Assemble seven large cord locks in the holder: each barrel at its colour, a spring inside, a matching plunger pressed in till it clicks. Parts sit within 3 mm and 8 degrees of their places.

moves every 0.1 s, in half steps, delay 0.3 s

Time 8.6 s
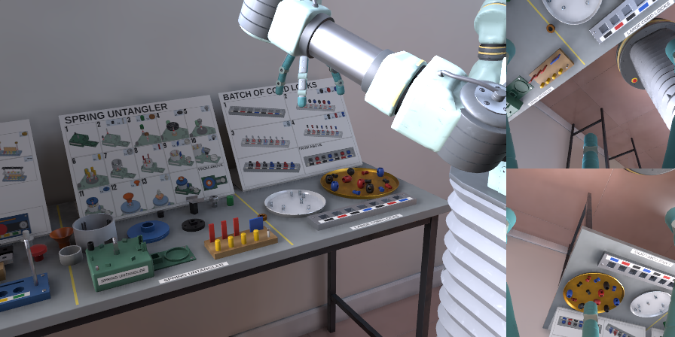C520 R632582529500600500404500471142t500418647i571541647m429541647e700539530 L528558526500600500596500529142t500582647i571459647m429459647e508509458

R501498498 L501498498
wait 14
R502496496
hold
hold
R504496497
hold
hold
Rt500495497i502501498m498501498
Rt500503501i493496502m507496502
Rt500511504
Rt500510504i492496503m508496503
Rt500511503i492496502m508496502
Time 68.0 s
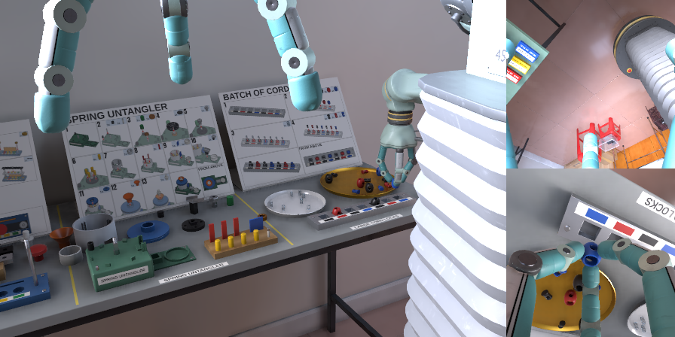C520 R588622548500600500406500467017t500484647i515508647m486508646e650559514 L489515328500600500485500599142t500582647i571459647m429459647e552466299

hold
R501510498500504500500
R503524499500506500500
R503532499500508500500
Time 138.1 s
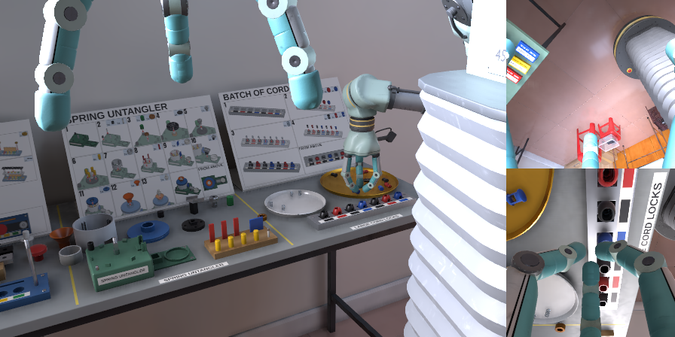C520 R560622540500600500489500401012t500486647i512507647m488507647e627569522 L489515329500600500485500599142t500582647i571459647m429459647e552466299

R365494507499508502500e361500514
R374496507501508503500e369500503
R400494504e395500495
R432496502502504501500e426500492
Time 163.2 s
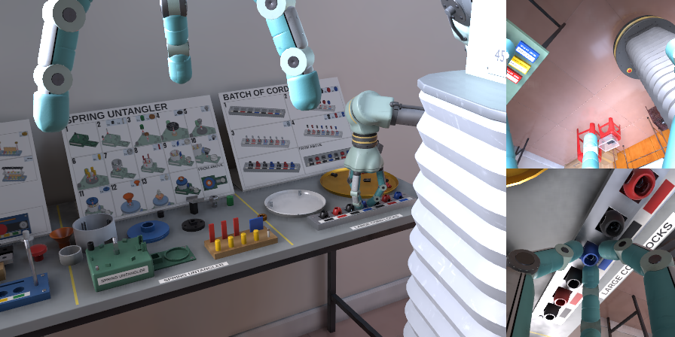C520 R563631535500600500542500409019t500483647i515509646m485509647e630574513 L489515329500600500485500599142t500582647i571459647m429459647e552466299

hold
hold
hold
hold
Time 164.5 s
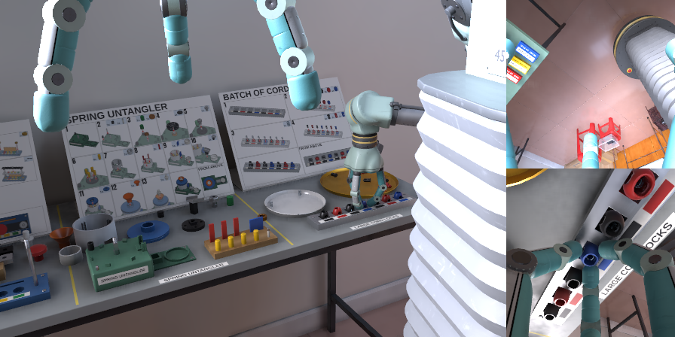C520 R563631535500600500542500409019t500482646i515509646m485509647e630574513 L489515329500600500485500599142t500582647i571459647m429459647e552466299

hold
hold
Rt500499500
hold
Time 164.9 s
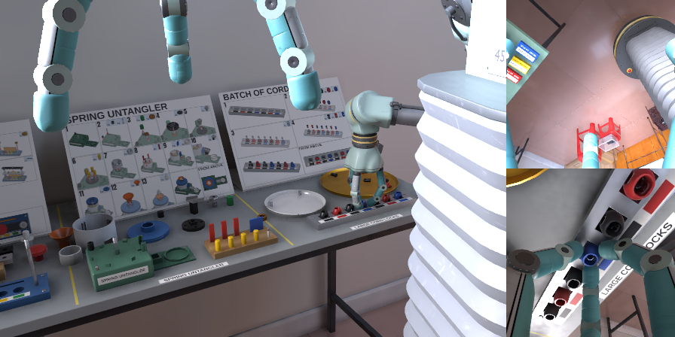C520 R563631535500600500542500409019t500483647i515509646m485509647e630574513 L489515329500600500485500599142t500582647i571459647m429459647e552466299

hold
Rt500502500m502498500
Rt500505500i496498500m505497500
Rt500505500
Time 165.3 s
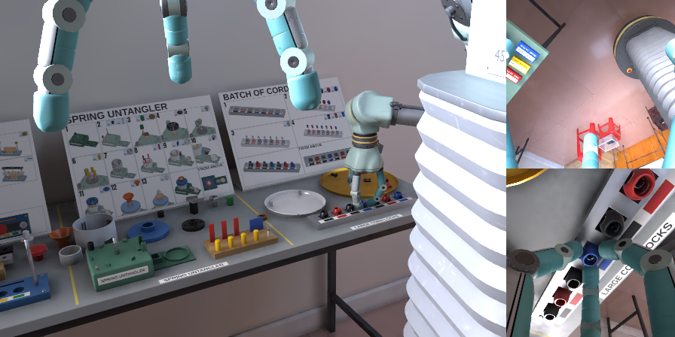C520 R563631535500600500542500409019t500482647i515509646m485509647e630574513 L489515329500600500485500599142t500582647i571459647m429459647e552466299

Rt500500499i498499500m500500499
Rt500504498i496498498m505497497
hold
R501486498
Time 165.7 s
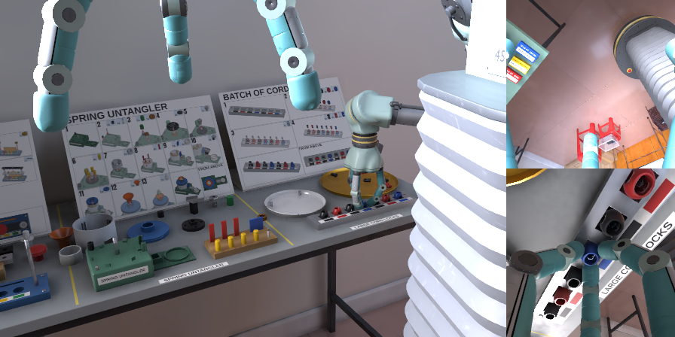C520 R563631535500600500542500409016t500484648i515509647m486508648e630574514 L489515328500600500485500599142t500582647i571459647m429459647e552466299

R501472498i497498498
R500450500e505474531
R502434501498500499500e505462545
R502432501493500496500
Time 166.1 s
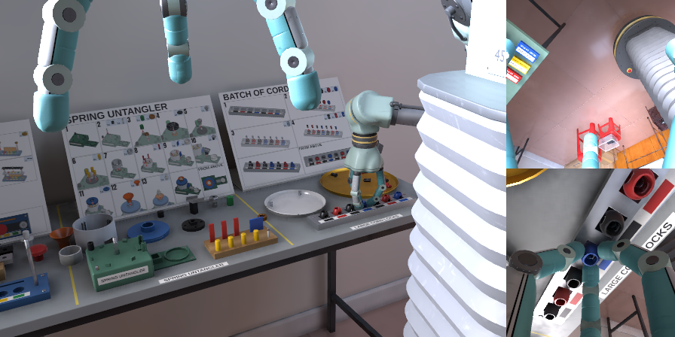C520 R563631535500600500542500409016t500485647i514508647m486508647e630574514 L489515329500600500485500599142t500582647i571459647m429459647e552466299

R502444501484500492500
R501464503473500487500
R500482504463500484500
R498494504460500482500
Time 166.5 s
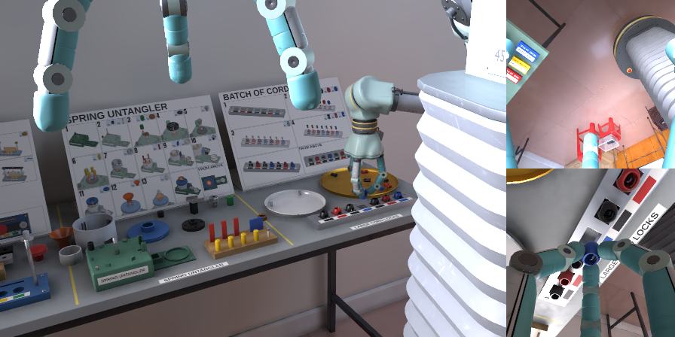C520 R563623535500600500542500409016t500485647i514508646m487508647e631568521 L489515329500600500485500599142t500582647i571459647m429459647e552466299

R500498504456500481500e448466550
R501500503456500481500
R500498504456500481500
R501500503456500481500
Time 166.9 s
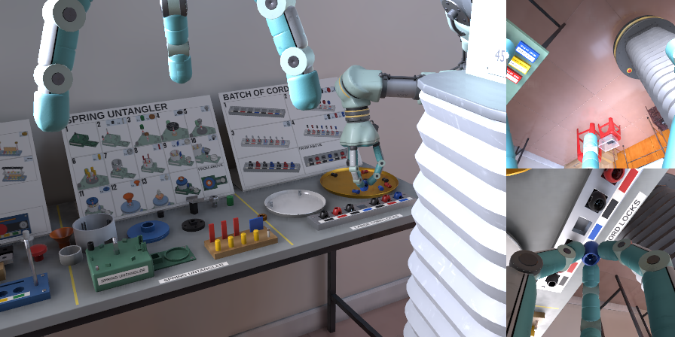C520 R563617535508598483541481411016t500485647i514508646m487508647e627559532 L489515329500600500485500599142t500582647i571459647m429459647e552466299

R498498504456500481500
R499500502458500481500
R499498502464500482500
R502498501471500486500
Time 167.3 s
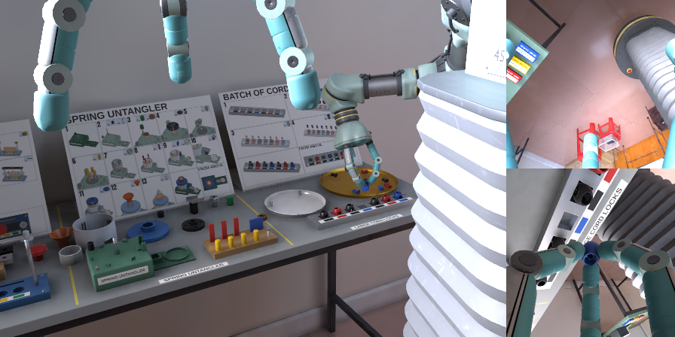C520 R563617535521587455536450421016t500485647i514508646m487508647e617553540 L488515329500600500485500599142t500582647i571459647m429459647e552466299

R502498501480500490500
hold
hold
R503496499504500502500
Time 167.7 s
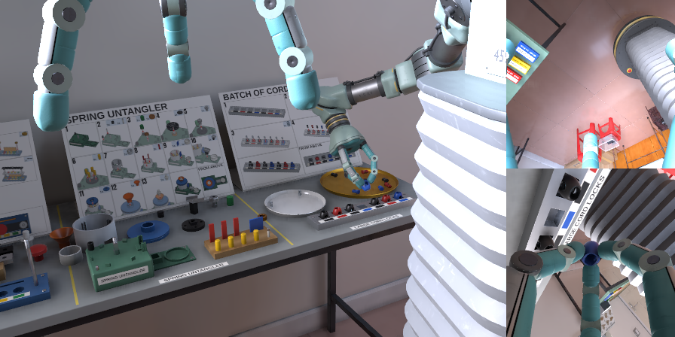C520 R563617535529572437530431434016t500485647i514508646m487508647e605550545 L488515329500600500485500599142t500582647i571459647m429459647e552466299

R504496497509500504500
R504496497520500510500
R504496495529500514500
R503494495538500519500e562516477
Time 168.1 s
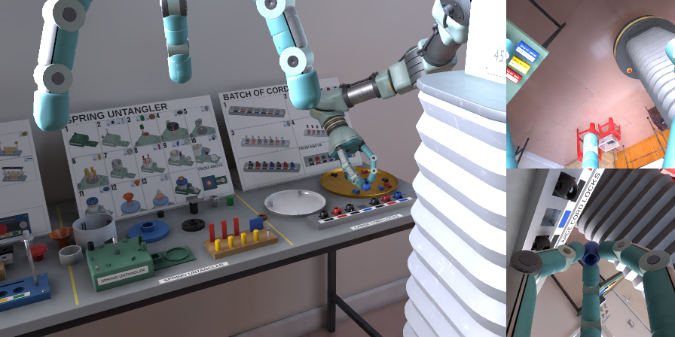C520 R563617535531567433528426439016t500485647i514508646m487508647e603549545 L489515329500600500485500599142t500582647i571459647m429459647e552466299

R504494493543500521500
R503494495546500520500
R504494495548500521500
R504494495548500521500e558536455
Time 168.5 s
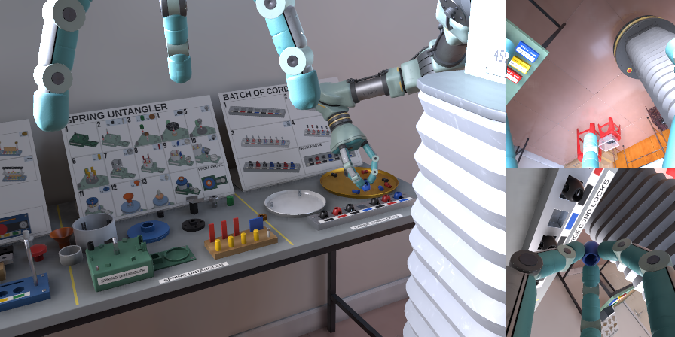C520 R563617535526579444533439428016t500485647i514508646m487508647e611550543 L488515329500600500485500599142t500582647i571459647m429459647e552466299

R504496495547500523500
R503504495545500522500
R503514495541500520500
R503522495532500516500
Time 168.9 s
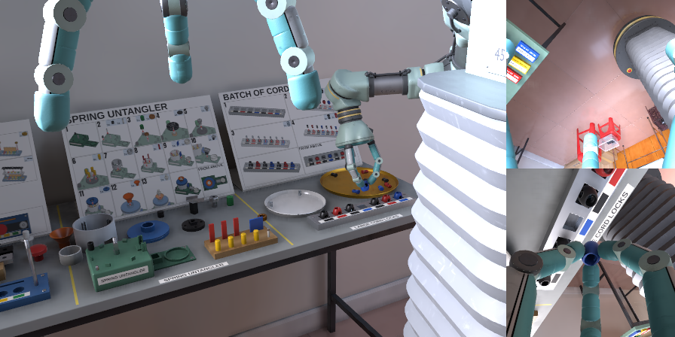C520 R563617535516593466539462416016t500485647i514508646m487508647e623555536 L489515329500600500485500599142t500582647i571459647m429459647e552466299

R503524495523500511500
R502518496
hold
R502502501502500501500
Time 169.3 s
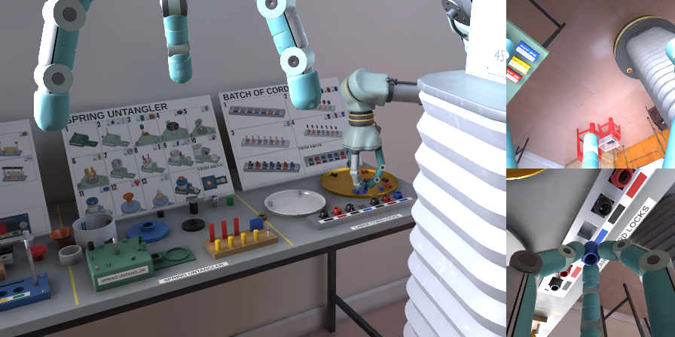C520 R563620535503600494542494409016t500485647i514508646m487508647e631564525 L489515329500600500485500599142t500582647i571459647m429459647e552466299

hold
hold
R503510499
R503522499e492522480
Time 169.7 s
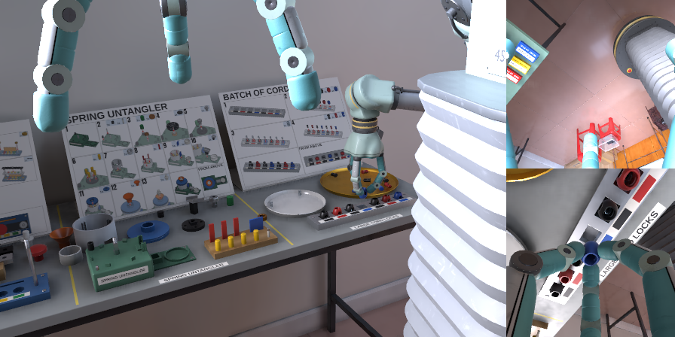C520 R563622535500600500542500409016t500485647i514508646m487508647e632567521 L489515329500600500485500599142t500582647i571459647m429459647e552466299

R503530499
R503530499
R503526499t500504498i495498498m504496498
R503524499
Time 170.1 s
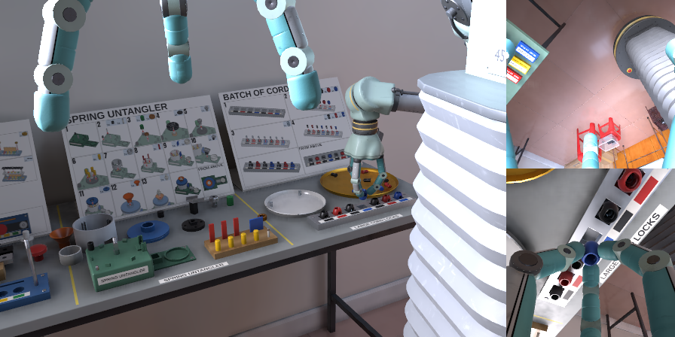C520 R563623535500600500542500409016t500485647i514508646m487508647e632569519 L489515329500600500485500599142t500582647i571459647m429459647e552466299

R503518499503500499500
R503512499
hold
hold
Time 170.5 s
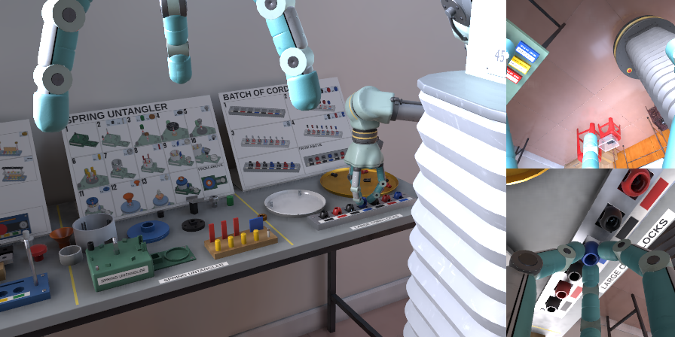C520 R563629535500600500542500409016t500485647i514509646m486508647e631572515 L489515329500600500485500599142t500582647i571459647m429459647e552466299

hold
Rt500503499i497498499m504498499
Rt500501500i499499500m501499500
Rt500499500i501500500m499500500
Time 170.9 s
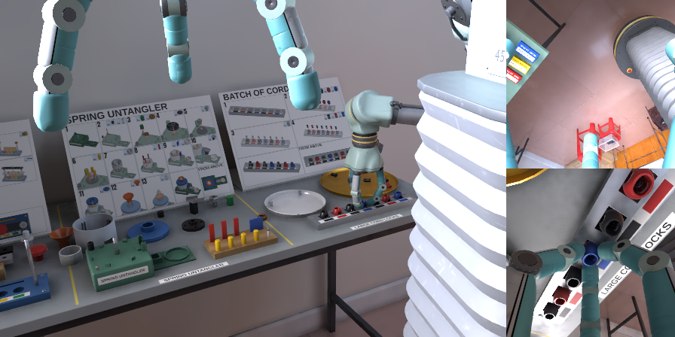C520 R563631535500600501542500409016t500485647i514509646m486508647e631573514 L489515329500600500485500599142t500582647i571459647m429459647e552466299

Rt500498500i502501500m498501500
Rt500497499i503502499m497502499
Rt500497500i503502500
Rt500497500i502501500
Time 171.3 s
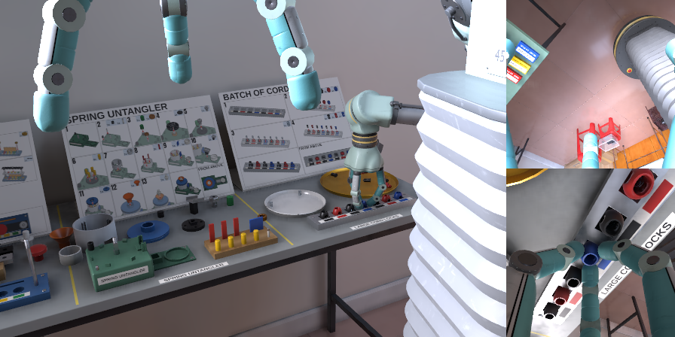C520 R563631535500600501542500409018t500484647i515509647m485508648e631573514 L489515329500600500485500599142t500582647i571459647m429459647e552466299

hold
hold
R500486500
R500470500
R496454505e497478530
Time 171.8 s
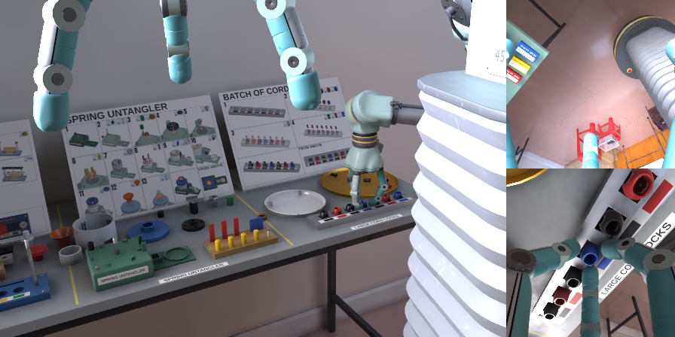C520 R563631535500600501542500409025t500480647i517511646m482510647e631573514 L489515329500600500485500599142t500582647i571459647m429459647e552466299

R488448512500498500500e490474539
R464458527499494502500e464478547
R439476546500490500500e437486551
R420490563498486499500e412494552
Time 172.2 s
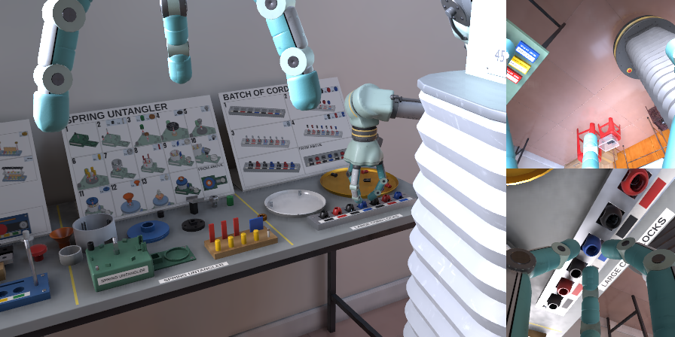C520 R563626536500600501542501409025t500480647i517511646m482510647e631571517 L489515329500600500485500599142t500582647i571459647m429459647e552466299

R409496571498484499500e398496548
R403496575500482500500e392494543
R403494575502482501500e388492536
R406494574502482501500e387490529
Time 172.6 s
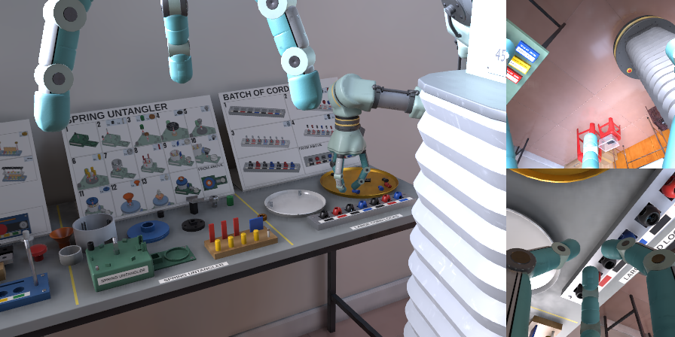C520 R552622544501600500548500412025t500480647i517511646m482510647e622568525 L489515329500600500485500599142t500582647i571459647m429459647e552466299

R412496570502484501500
R428496556501486503500
R450496538
R475496519
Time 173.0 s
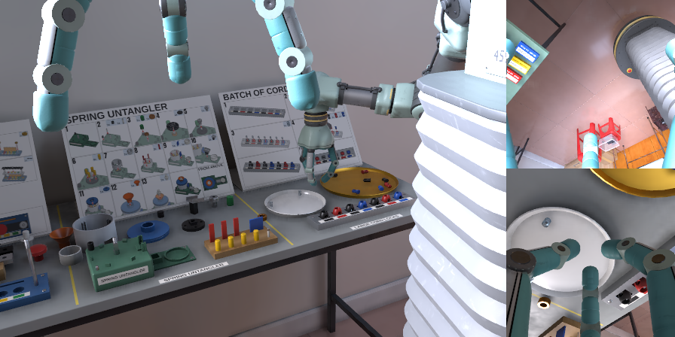C520 R535622558501600500557499418025t500480647i517511646m482510647e603567532 L488515329500600500485500599142t500582647i571459647m429459647e552466299

R492494507502498501500
R500496500
hold
hold
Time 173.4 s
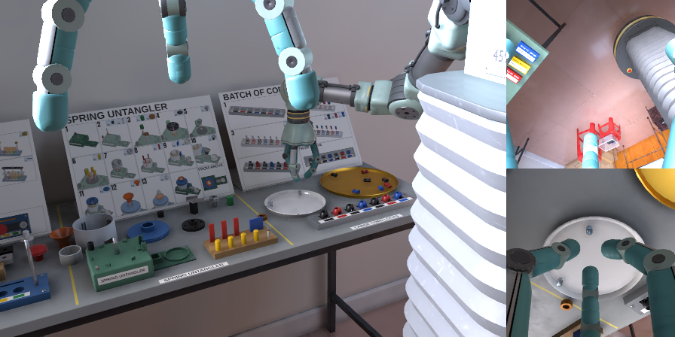C520 R526622564500600500561500421025t500480647i517511646m482510647e590565535 L488515329500600500485500599142t500582647i571459647m429459647e552466299

hold
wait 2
R502496496
hold
hold
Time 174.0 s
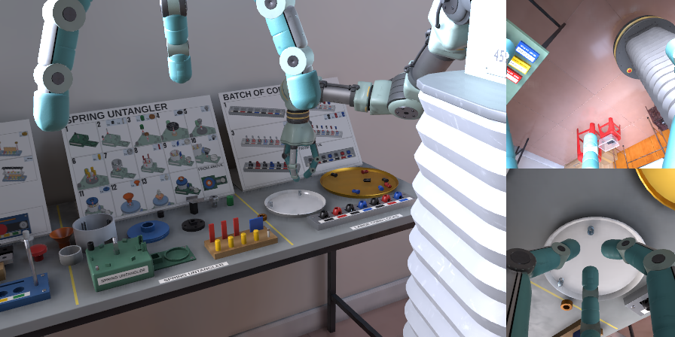C520 R525622564500600500562500421025t500480647i517511646m482510647e590565535 L488515329500600500485500599142t500582647i571459647m429459647e552466299

hold
R503514499t500504500i497498500m504498500
R503530499t500503499i498498499m503498499
R503542499t500503499i498498499m503498499
R503540499i500499500m501500500
R501534498t500502500i498499500m502499500
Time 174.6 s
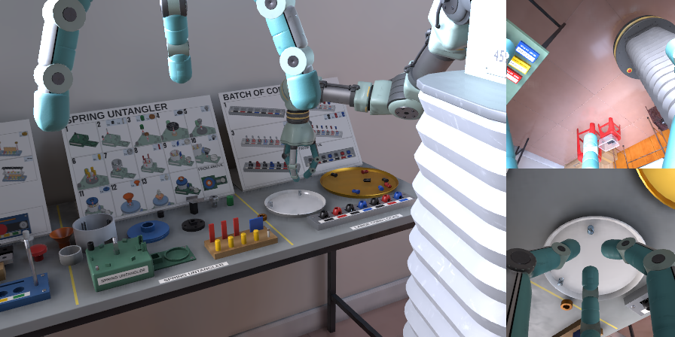C520 R525622564500600500562500421023t500480647i517510646m483510647e590565535 L489515329500600500485500599142t500582647i571459647m429459647e552466299

R502530496
R503522499t500500501i499500501m500500501e489514486
R503516499t500501499i499499499m502499499
Rt500499500i500500501m499500500
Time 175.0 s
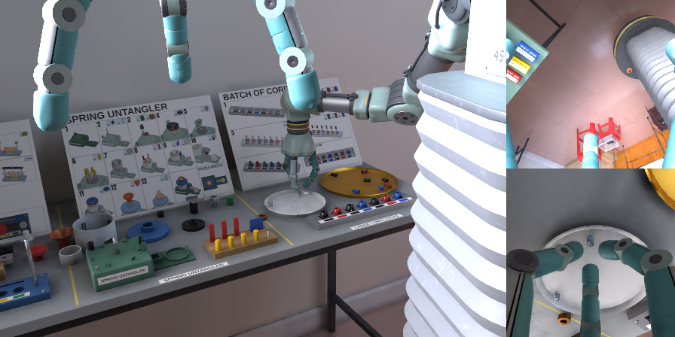C520 R526630564500600500562500421018t500483646i515509646m486508646e588568532 L488515329500600500485500599142t500582647i571459647m429459647e552466299

hold
Rt500499501m499501501
hold
hold
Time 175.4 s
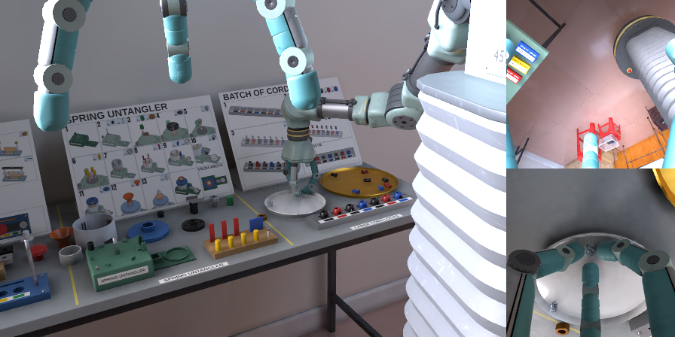C520 R526634564500600500562500421015t500485646i514508646m487507646e587570530 L488515329500600500485500599142t500582647i571459647m429459647e552466299

Rt500504500i496497500m504498500
Rt500505500i495497500m505497500
Rt500505500i495497500m505497500
Rt500505500i494497500m505497500
Rt500500499i499499499m505497499
Rt500499499m505497499
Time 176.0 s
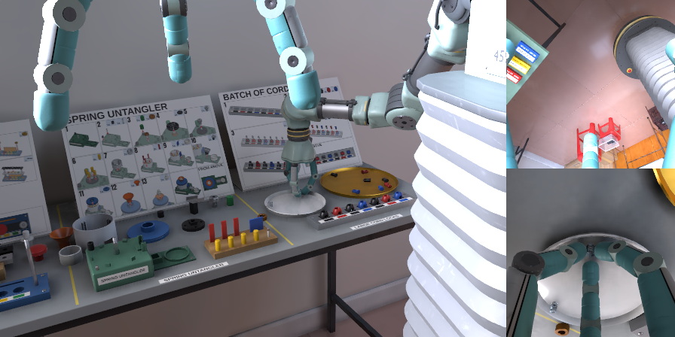C520 R526634564500600500562500421011t500486647i512506647m488507647e587570530 L488515329500600500485500599142t500582647i571459647m429459647e552466299

Rt500504498i495496497m502499498
hold
R501494498
R501480498
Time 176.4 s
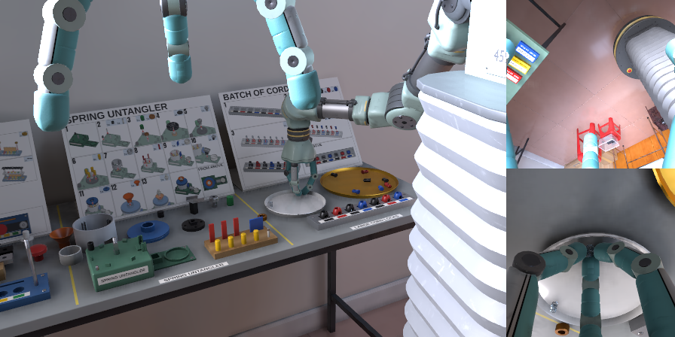C520 R526634564500600500562500421005t500487647i510506647m494503646e587570530 L489515329500600500485500599142t500582647i571459647m429459647e552466299

R502460496i496496498m501499500
R506440492499504502500
R512432481499510502500
R527444451500528500500
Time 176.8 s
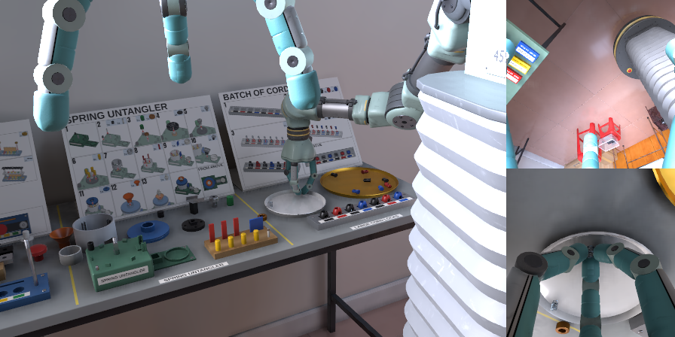C520 R525633564500600500562500421004t500488647i509507648m494504646e587569531 L488515329500600500485500599142t500582647i571459647m429459647e552466299

R542462420498546499500e559506493
R557482392498560499500e572516480
R563492382498566499500e575518474
R564498375498570499500e573514474
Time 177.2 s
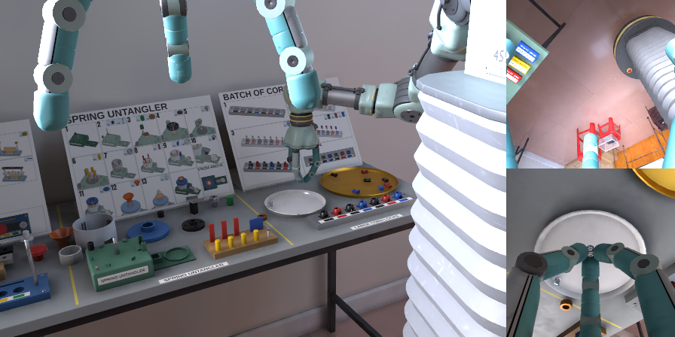C520 R528623559499600501553501415004t500488647i509507648m494503646e593567533 L488515329500600500485500599142t500582647i571459647m429459647e552466299

R562500379498570499500e566512475
R552498399498558499500e553508479
R539498426498544499500
R523498458
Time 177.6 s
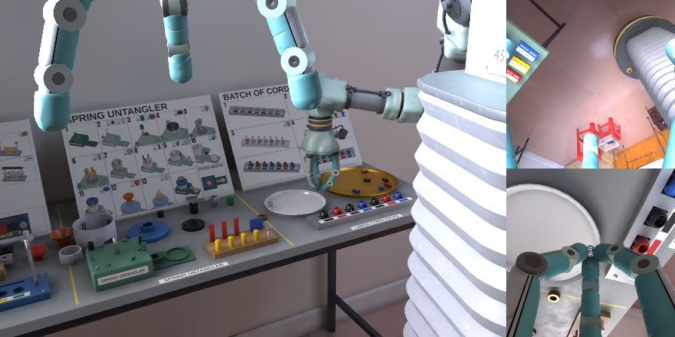C520 R538621539500600501516501401004t500488647i509507648m494503646e606569529 L489515329500600500485500599142t500582647i571459647m429459647e552466299

R512500481498512499500
hold
hold
hold
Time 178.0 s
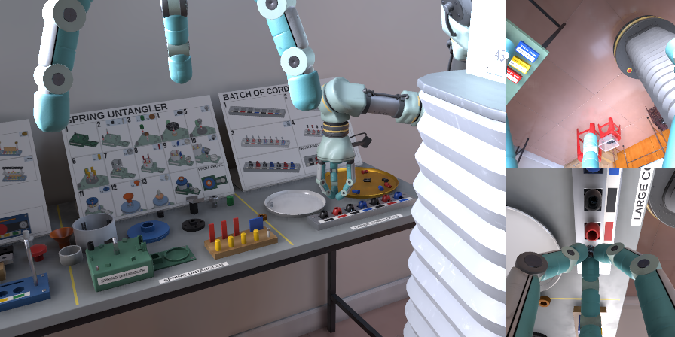C520 R545621527500600501492501400004t500488647i509507648m494503646e615570526 L489515328500600500485500599142t500582647i571459647m429459647e552466299

R500506500
R500516500500498500500
R500524500
R502524501
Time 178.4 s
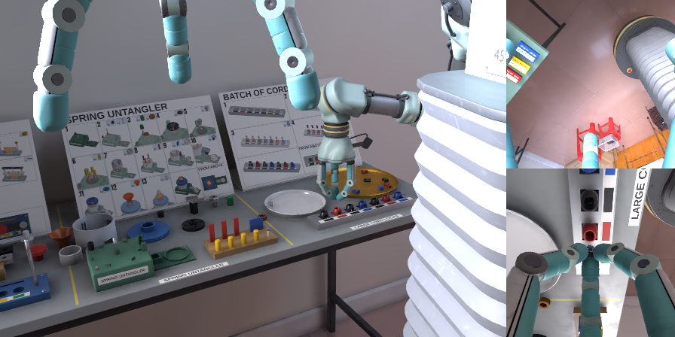C520 R545621527500600500490500400004t500488647i509507648m494503646e615570526 L488515329500600500485500599142t500582647i571459647m429459647e552466299

R502520501
R502516501
R503512499e497516483
R503508499e496514485
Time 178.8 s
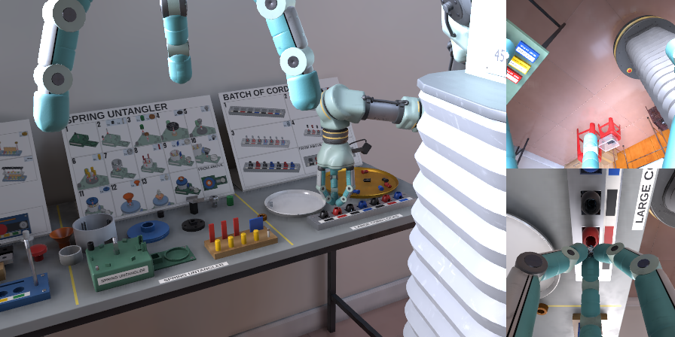C520 R544625527500600500491500400004t500488647i509507648m494503646e614573524 L489515329500600500485500599142t500582647i571459647m429459647e552466299

Re498508490
hold
hold
hold
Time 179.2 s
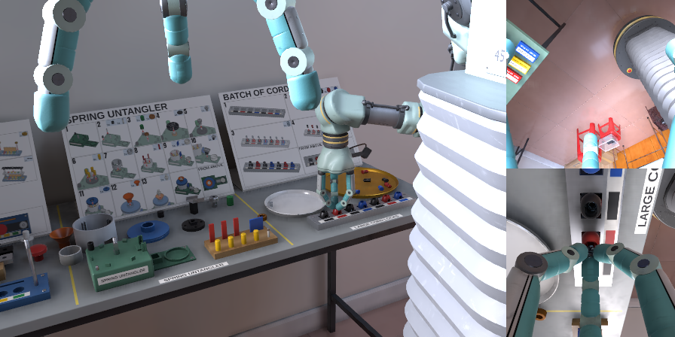C520 R545628527500600500491500400004t500488647i509507648m494503646e614575521 L489515329500600500485500599142t500582647i571459647m429459647e552466299

R500488500
R500476500
R502468501
R503468499
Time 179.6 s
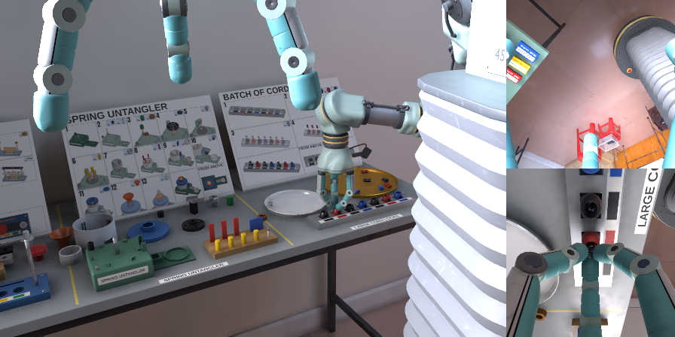C520 R545628527500600500491500400004t500488647i509507647m494503646e614575521 L489515328500600500485500599142t500582647i571459647m429459647e552466299

R503474499
R503478499
hold
hold
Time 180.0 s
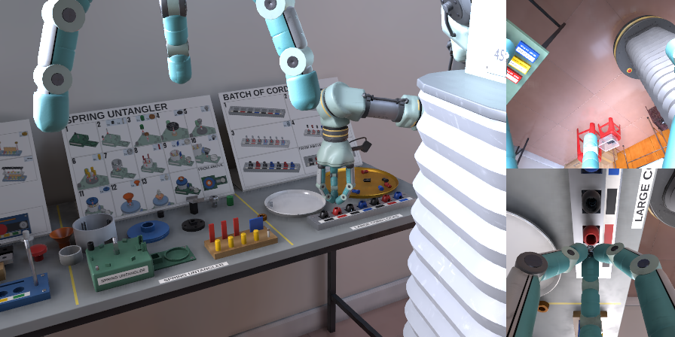C520 R544623527500600500491500400004t500488647i509507648m494503646e614572524 L488515329500600500485500599142t500582647i571459647m429459647e552466299

hold
R502508501
R500516500
R501524498e496524476
R501522498
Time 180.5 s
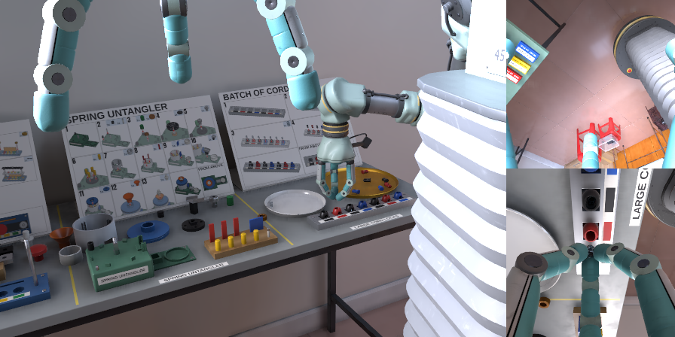C520 R545621527500600500491500400004t500488647i509507648m494503646e614570526 L489515329500600500485500599142t500582647i571459647m429459647e552466299

R503520499
R502516501
R503512499
R503508499
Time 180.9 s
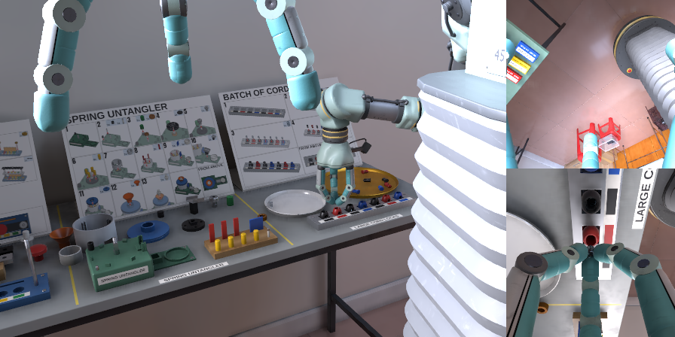C520 R544625527500600500491500400004t500488647i509507648m494503646e614573523 L489515329500600500485500599142t500582647i571459647m429459647e552466299

R503504499
Ri497495498m502500499
hold
hold
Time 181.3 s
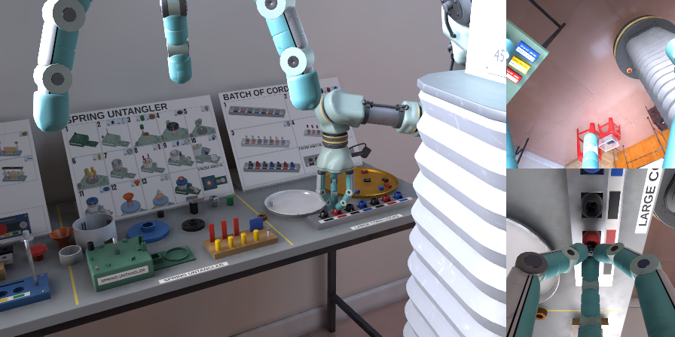C520 R544628527500600500491500400004t500489647i509507648m494503646e614575521 L489515329500600500485500599142t500582647i571459647m429459647e552466299

Rt500502499i498497498
Rt500501500i499499500m501500500
Rt500499500i501500500m499500500
Rt500498500i502501500m498501500
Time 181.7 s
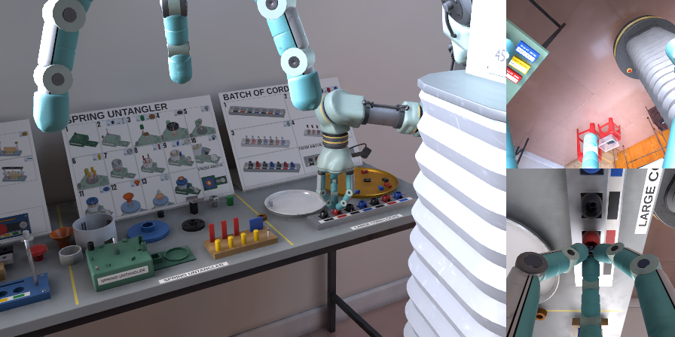C520 R544628527500600500491500400004t500489647i509507648m494503646e614575521 L489515328500600500485500599142t500582647i571459647m429459647e552466299

Rt500497500i503502500m496502500
Rt500496499i505503500m495503500
Rt500496499i506503500m494503500
Rt500499500m495503501
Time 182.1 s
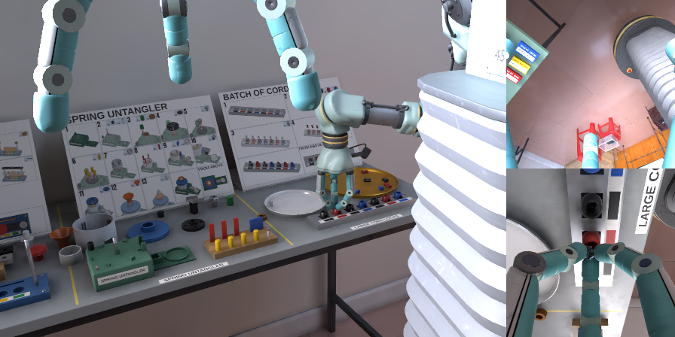C520 R544628527500600500491500400005t500487647i509507647m494504646e614575521 L489515328500600500485500599142t500582647i571459647m429459647e552466299

R503496499i504501500
R501482498i500499500
R500468500499502502500
R496462503499510502500
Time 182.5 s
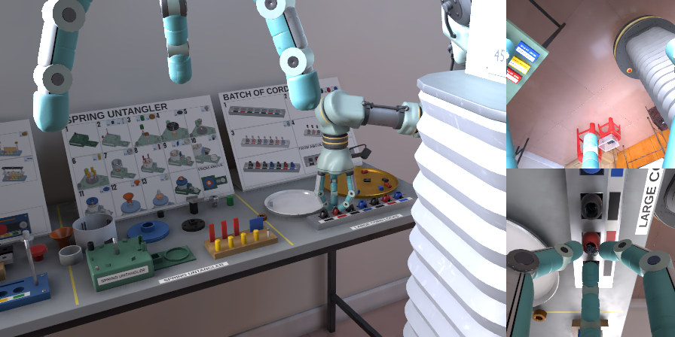C520 R544628527500600500491500400017t500483647i515510647m487507646e614575521 L488515329500600500485500599142t500582647i571459647m429459647e552466299

R496466505500520500500i499499500e489484522
R489478508500538500500e481492515
R480488513500556500500e475498510
R471494517500576500500e466500510
